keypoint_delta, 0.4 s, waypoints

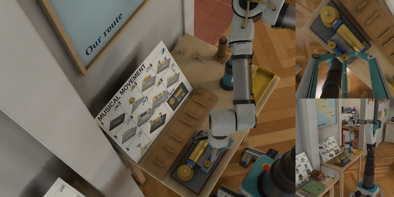R 118 1258 404, 0 100 0, 34 0 94, 25, tips 0 -19 199, 16 9 199, -17 10 199. Base. Camera 2134, -10 88 46, 99 12 0

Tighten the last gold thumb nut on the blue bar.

R500500500500501520499501480t500514495i483491493m518489493 B500500500
